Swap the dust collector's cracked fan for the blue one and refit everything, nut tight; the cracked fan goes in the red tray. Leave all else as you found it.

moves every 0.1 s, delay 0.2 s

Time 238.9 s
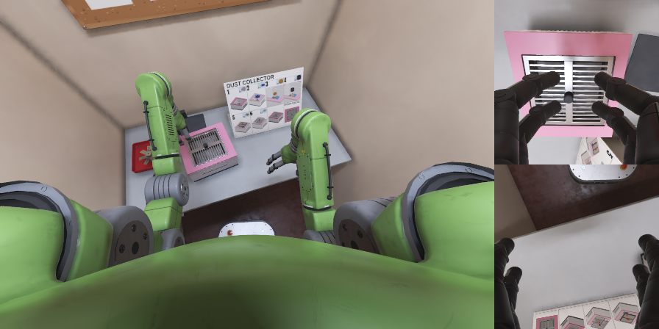C566 R537651318500600500400500495126t518426647i518574647m482574647r482426647e547617247 L424651353500600500459500591035t519526647i518475646m482475646r482526647e440616282

L485491495
hold
hold
hold
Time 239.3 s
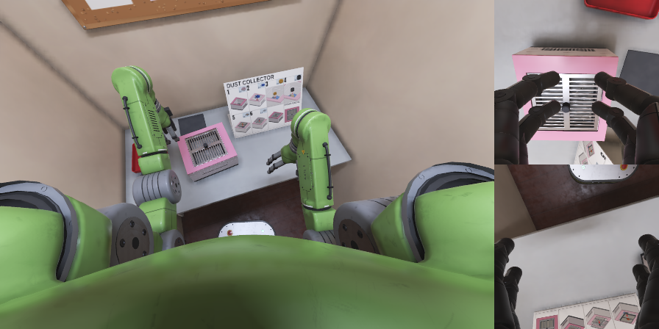C566 R537651318500600500400500495126t518426647i518574647m482574647r482426647e547617247 L417647351500600500459500591035t519526647i518475646m482474646r482526647e437612282

hold
hold
L501499500
hold
hold
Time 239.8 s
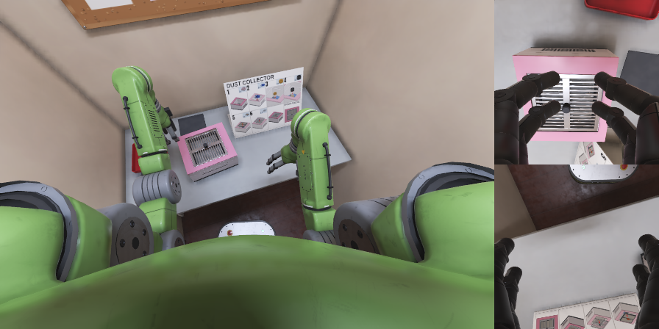C566 R537651318500600500400500495126t518426647i518574647m482574647r482426647e547617247 L417647351500600500459500591035t519526647i518475646m482474646r482526647e437612282

hold
hold
hold
hold
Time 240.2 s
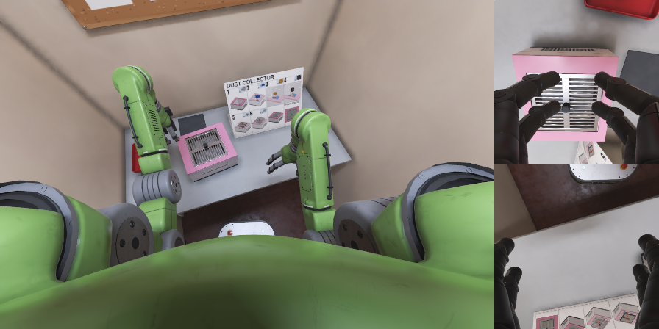C566 R537651318500600500400500495126t518426647i518574647m482574647r482426647e547617246 L417647351500600500459500591035t519526647i518475646m482474646r482526647e437612282

hold
hold
hold
hold
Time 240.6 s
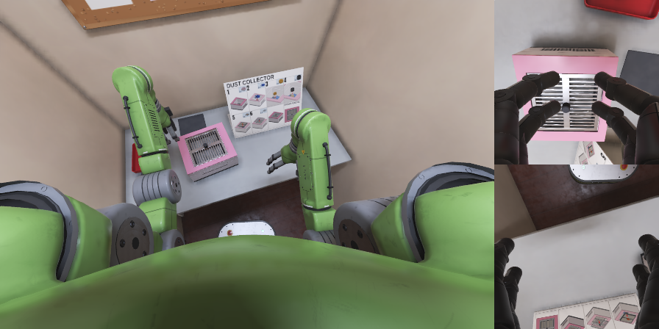C566 R537651318500600500400500495126t518426647i518574647m482574647r482426647e547617246 L417647351500600500459500591035t519526647i518475646m482474646r482526647e437612282

done
